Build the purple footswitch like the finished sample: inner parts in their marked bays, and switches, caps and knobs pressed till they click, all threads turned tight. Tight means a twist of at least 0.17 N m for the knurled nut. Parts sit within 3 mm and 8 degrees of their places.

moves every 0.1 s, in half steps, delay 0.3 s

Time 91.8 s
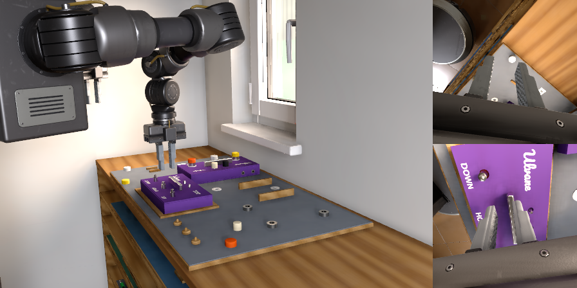C512 R461587565500600500586500551022e503492527 L389546642500600500560500580030e334461641

R506502494 L510498497
hold
hold
hold
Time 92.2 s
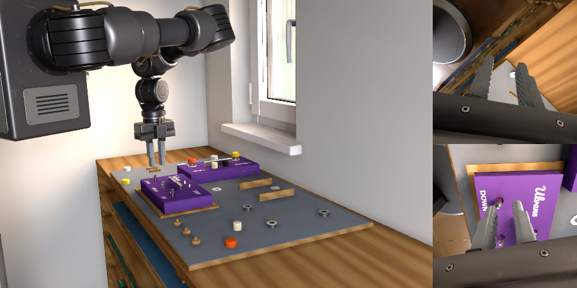C512 R454587572501600500582500557022e499492540 L377546642500600500553500585030e318461636

hold
hold
hold
hold
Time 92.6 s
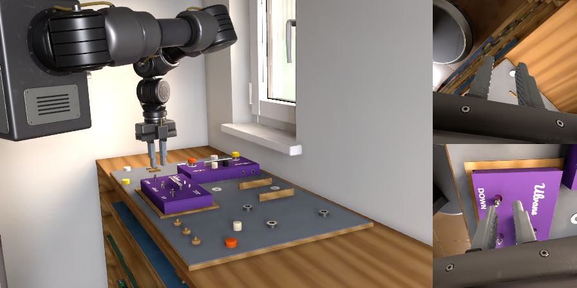C512 R455587571500600500582500557022e499492539 L378546642500600500553500585030e320461636

hold
hold
R501496513500500500522
R503494533
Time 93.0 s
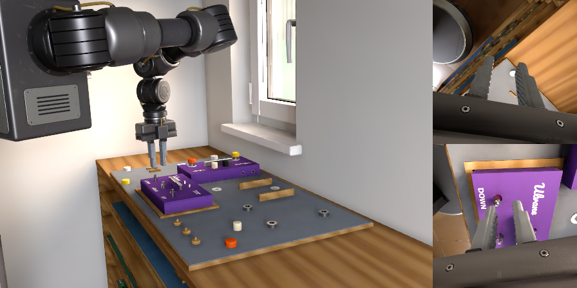C512 R455587571500600500582500557022e499492539 L378546642500600500553500585030e320461636

R503494565
R505498592
R505506605
R503514602
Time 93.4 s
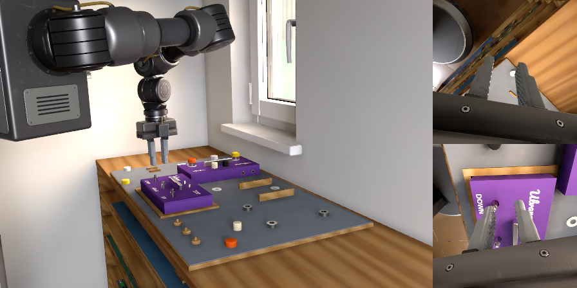C512 R456586576500600500582500557034e498492540 L378546642500600500553500585030e320461636

R502522572
R502524540
R503516512
R501506502
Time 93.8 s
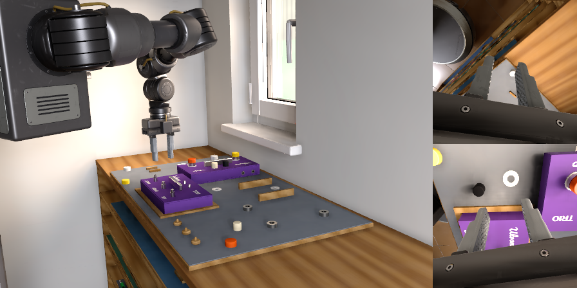C512 R456588596500600499582500557044e487493548 L378546642500600500553500585030e320461636

hold
hold
hold
R501516502
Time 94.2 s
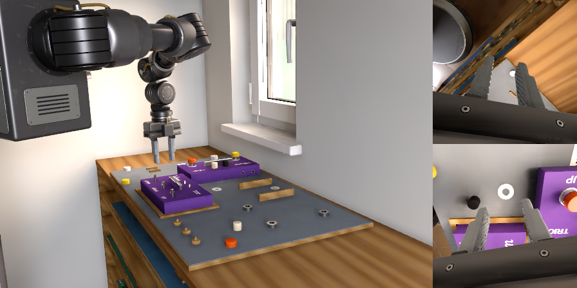C512 R456590599500600500582500557044e482496551 L378546642500600500553500585030e320461636

R502532503
R503550501501500502500
R501556502
R500554500
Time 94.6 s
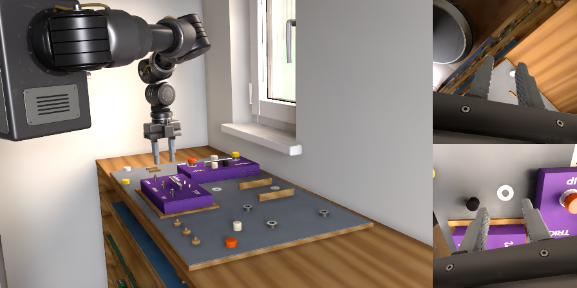C512 R456592599500600500582500557044e482497551 L378546642500600500553500585030e320461636

R500544500
R500530500
R500516500
R499508498
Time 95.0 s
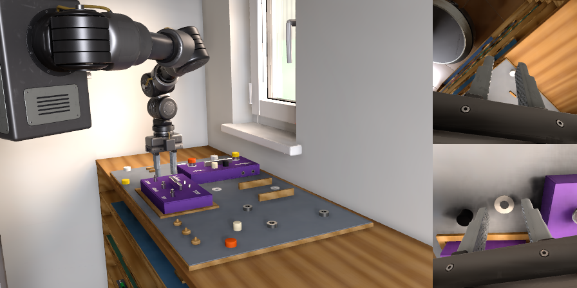C512 R457604600499600500582500557044e481506551 L378546642500600500553500585030e320461636

hold
hold
hold
R499502498500500500460
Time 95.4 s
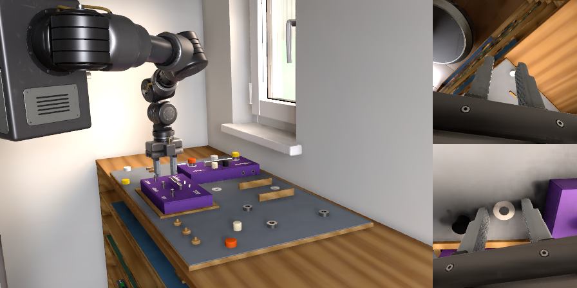C512 R457606600500600500582500557044e480507551 L378546642500600500553500585030e320461636

R499502498500500500460
R500502500500500500460
R503502501500500500473
hold
hold
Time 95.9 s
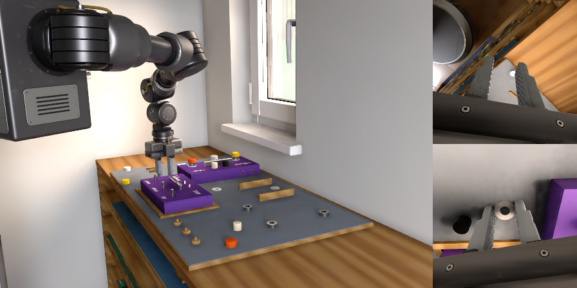C512 R456606600500600500582500557027e480507551 L378546642500600500553500585030e320461636

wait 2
R500488500
R500468496
R500438479
R499420454
R498430416
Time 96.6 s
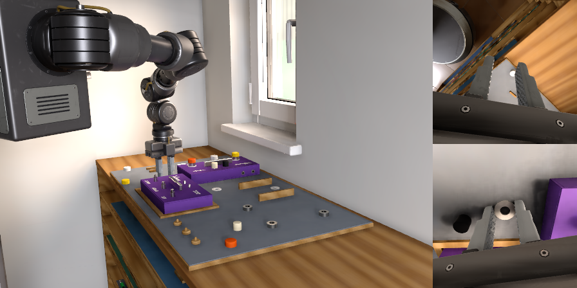C512 R457605600500600500582500557027e480507551 L378546642500600500553500585030e320461636

R496454385
R496480373e570478448
R496496385e556492456
R495506415
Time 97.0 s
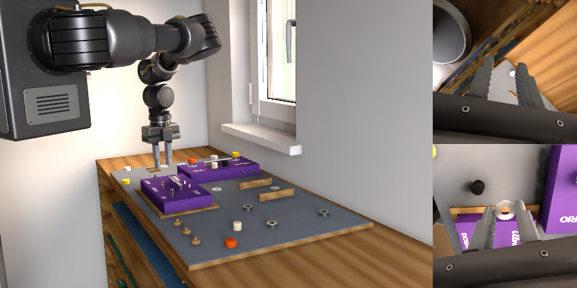C512 R456591588501600501582499557027e489497546 L378546642500600500553500585030e320461636

R495510447
R498508476
hold
hold
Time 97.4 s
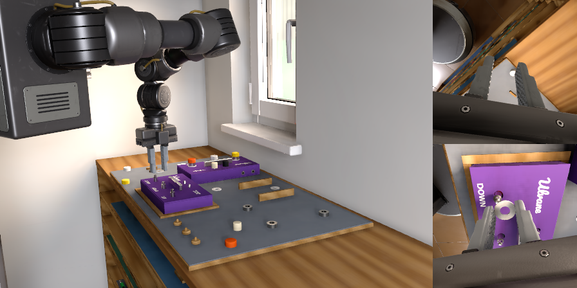C512 R456590567500600501582499557027e501495538 L378546642500600500553500585030e320460637

hold
R493500511511500507500
R485500522520500514500
R486506520517500513500
R491512512508500507500
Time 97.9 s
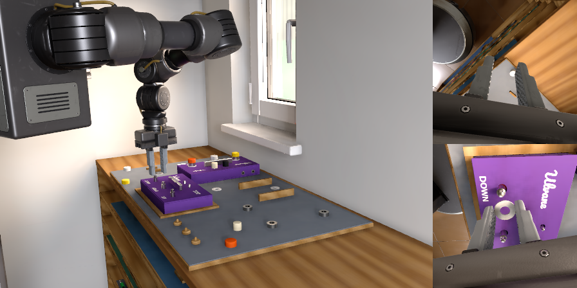C512 R455591566500600500582500557027e502496537 L378546642500600500553500585030e320460637

R496516505
R498516501
R500512500
R500508500
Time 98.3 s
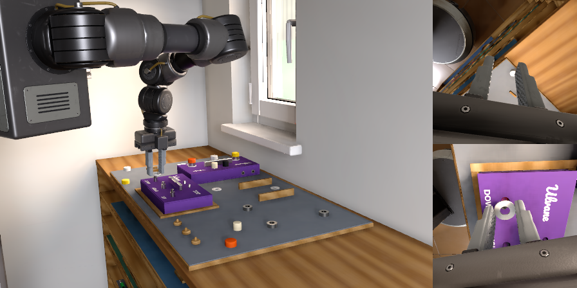C512 R453592569493599510582500557027e506499533 L378546642500600500553500585030e320460637

R498504501
R498504504499500498500
R498506504489500493500
R498506504479500487500
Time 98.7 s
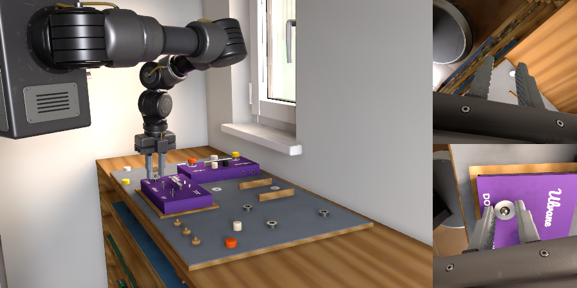C512 R453594569493599510582500557027e505501533 L378546642500600500553500585030e320460637

R498506501484500488500
hold
hold
hold
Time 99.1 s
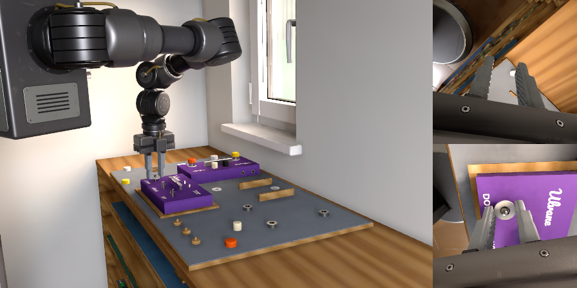C512 R453595570497600503582501557027e500500538 L378546642500600500553500585030e320460637

R500506500500500500500
R500512500
R500512500
R500508500
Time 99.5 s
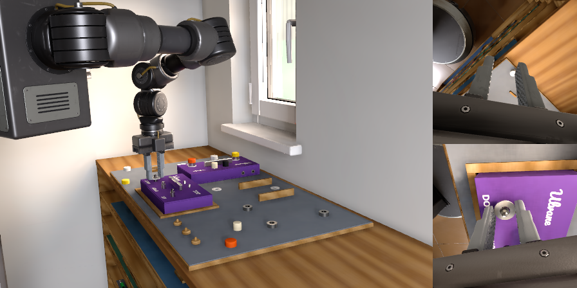C512 R453595570500600501582500557027e498500540 L378546642500600500553500585030e320460637

hold
hold
hold
R500502500
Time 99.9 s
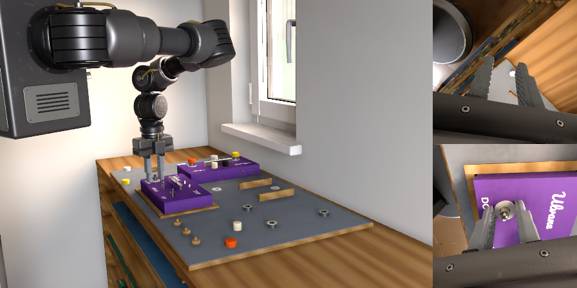C512 R453597570500600500582500557027e498501540 L378546642500600500553500585030e320460637

hold
R500502500500500500510
R500502500500500500505
hold
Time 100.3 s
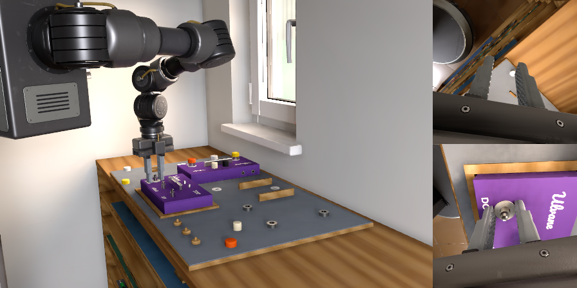C512 R453597570500600500582500557027e498501540 L378546642500600500553500585030e320460637

hold
hold
hold
hold
hold
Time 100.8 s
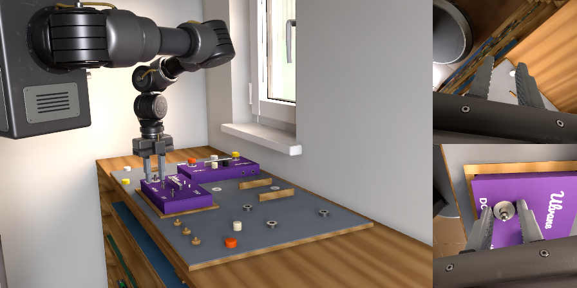C512 R453597570500600500582500557032e498501540 L378546642500600500553500585030e320460637

R500488500
R504470500
R524454498504504502500
R549450493507510505500
R587464491511516507500
R618484488515520510512
R634498488517522509500
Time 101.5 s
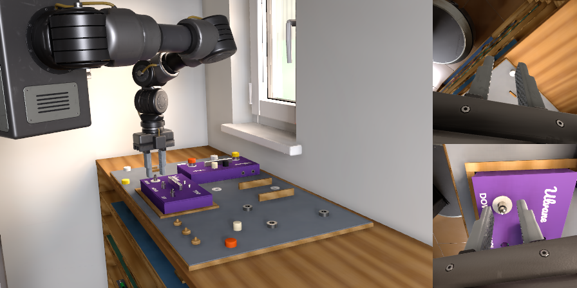C512 R454592570499600501583500557032e500497538 L378546642500600500553500585030e320460637

R635500487517522509500
R631500487518522508500
R629498488518524508500e551504385
R632498489519524505500
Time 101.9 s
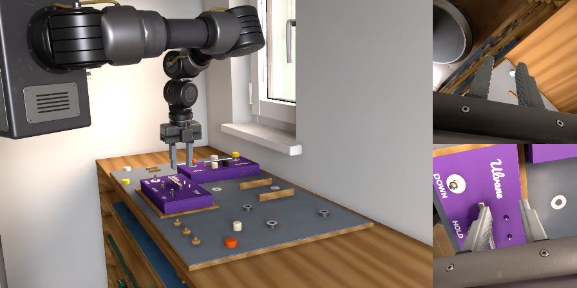C512 R476587568494599511589500545044e517495519 L378546642500600500553500585030e320460637

R633498490519522505500
R635500487519522505500
R634500488520522502500
R623500489519520501500
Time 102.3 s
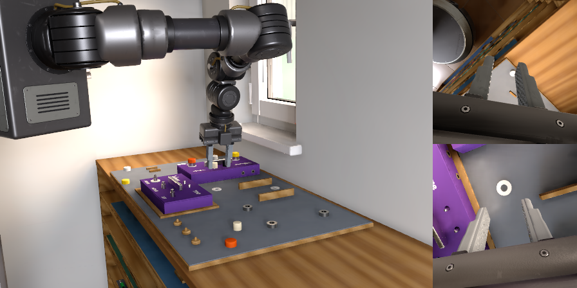C512 R503587566492597525595500530044e528497495 L378546642500600500553500585030e320460637

R605504490517518502500
R573510495513514502500
R543514498507510500500
R518510499
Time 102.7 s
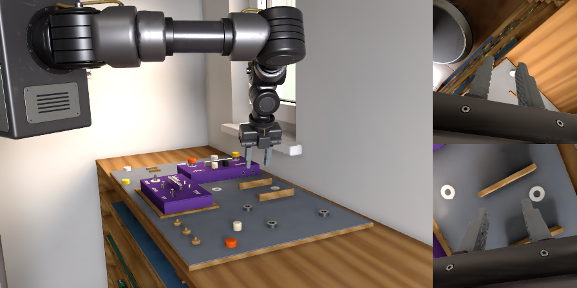C512 R530587563494592538599500515044e532500479 L378546642500600500553500585030e320460637

R504504500
hold
hold
hold
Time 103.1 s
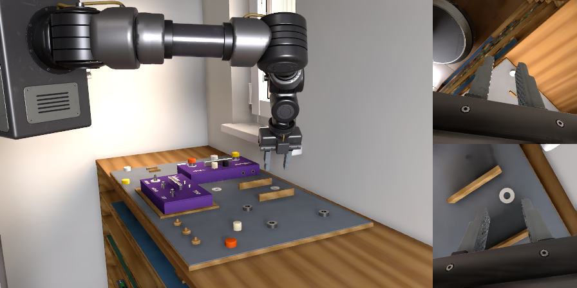C512 R541589563496590544600501508044e532503476 L378546642500600500553500585030e320460637

R500514507
R498532517
R498548524
R500554528
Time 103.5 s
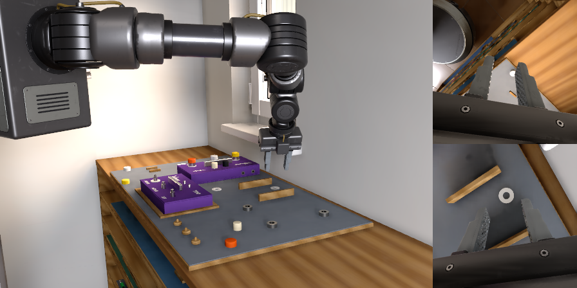C512 R541590563496590544600500508044e532503476 L378546642500600500553500585030e320460637

R499552526
R499544522
R499530514
R498518508
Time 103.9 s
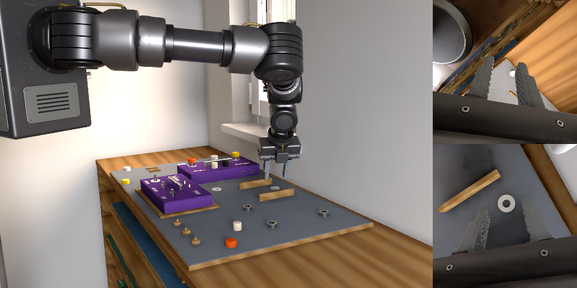C512 R540598567496590544600500508044e531508482 L378546642500600500553500585030e320460637

R499508503
hold
hold
hold
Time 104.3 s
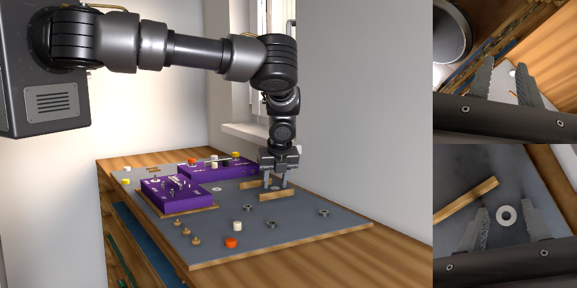C512 R540605570496590544600500508044e529513486 L378546642500600500553500585030e320460637

R500502500500500500460
R500502500500500500460
R500502500500500500460
R500502500500500500461
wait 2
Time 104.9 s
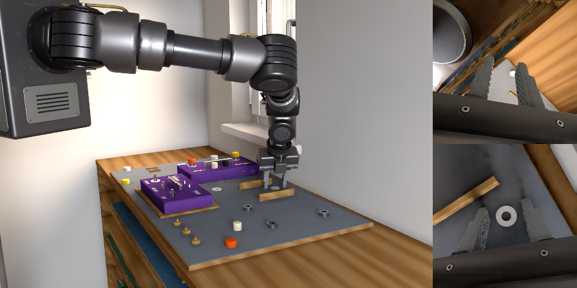C512 R540605570497590544600500508039e529513486 L378546642500600500553500585030e320460637

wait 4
R501492495
R502476487
R502446476500498500500
R494426466500494500500
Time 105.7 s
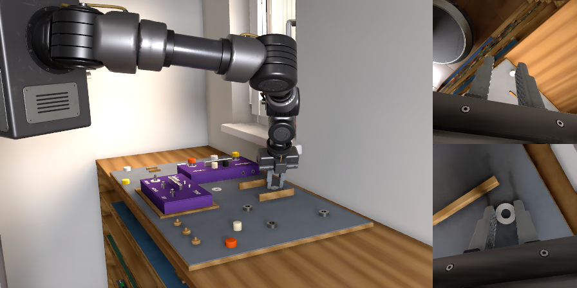C512 R540605570497590544600500508025e529513486 L378546642500600500553500585030e320460637

R456424468501478502500
R413440476499462503500
R382466480498452501500
R371488480498450501500
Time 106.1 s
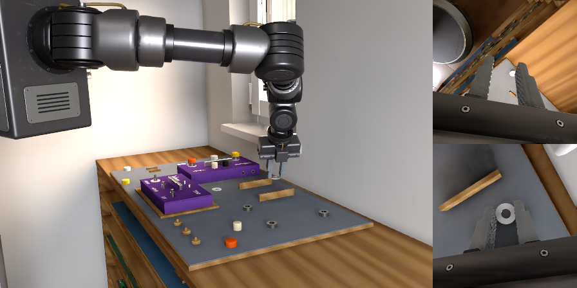C512 R539594565495589544599499511025e531507480 L378546642500600500553500585030e320460637

R368498479500450500500
R366500476501450502500e500496516
R369502474499452503500
R368502475498450501500
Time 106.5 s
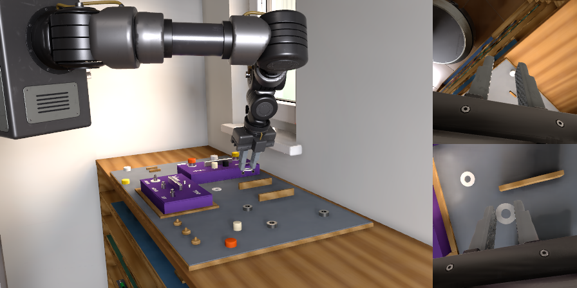C512 R516588561482590540591500542025e532502475 L378546642500600500553500585030e320460637

R369500476500450500500
R373500476500452500500
R383502477499456503500
R401504481499462503500
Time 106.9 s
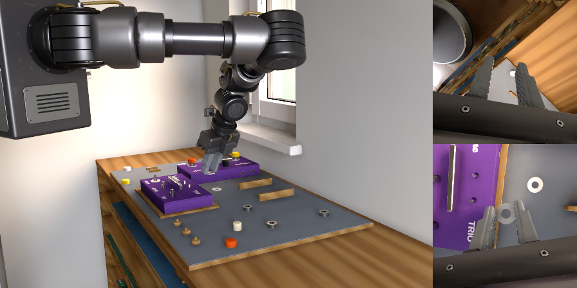C512 R489588555469590531570500571025e532501479 L378546642500600500553500585030e320460637

R432508486500474500500
R458510492500484500500e492504530
R484508496
hold
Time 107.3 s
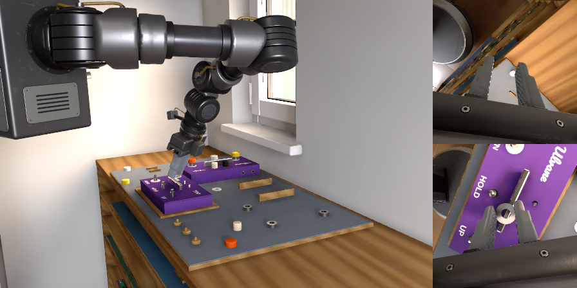C512 R467588551461590521547500588025e530503490 L378546642500600500553500585030e320460637

R502502499500500500500
R500500500
hold
R495500503 Le498508497
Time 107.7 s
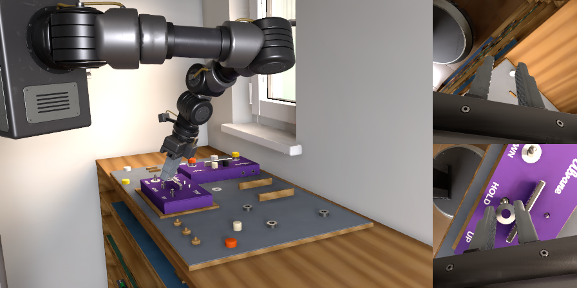C512 R463590550460590519543500590025e529504493 L378546642500600500553500585030e320460637

R485502506
R479504508
R482502508
R489508504
R495512503
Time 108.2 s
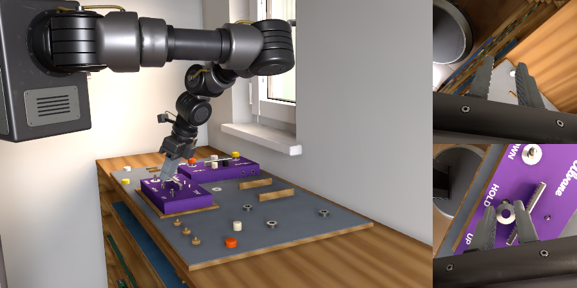C512 R462590551460590519543500590025e528505495 L378547642500600500553500585030e320462636

R500514500
R502510499
R502508499
R500508500
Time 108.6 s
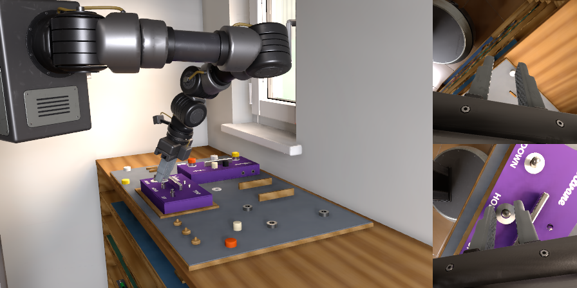C512 R459591552460590519543500590025e527507497 L378546642500600500553500585030e320461636

R500508500
hold
hold
hold
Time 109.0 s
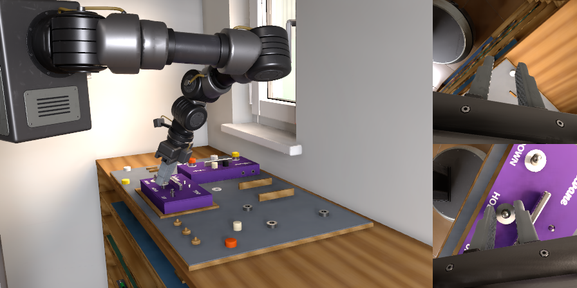C512 R459593552460590519543500590025e527508497 L378546642500600500553500585030e320461636

R499506498
R499512498
R500514500
R500510500
hold
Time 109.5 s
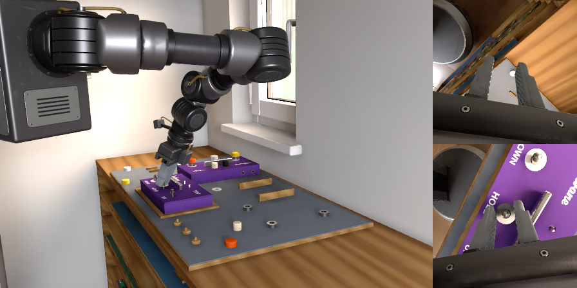C512 R459594552460590519543500590025e527509497 L378546642500600500553500585030e320461636

hold
R500502500500500500510
R500502500500500500507
hold
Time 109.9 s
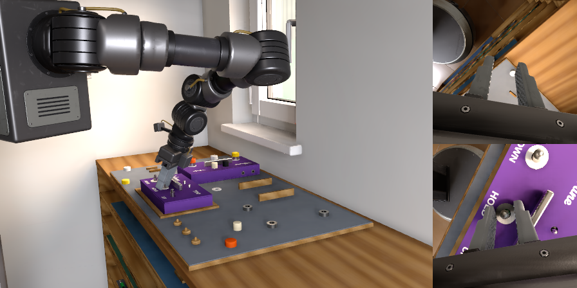C512 R459596552460590519543500590025e527510497 L378546642500600500553500585030e320461636

hold
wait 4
R499492498
R499482498
R500464500
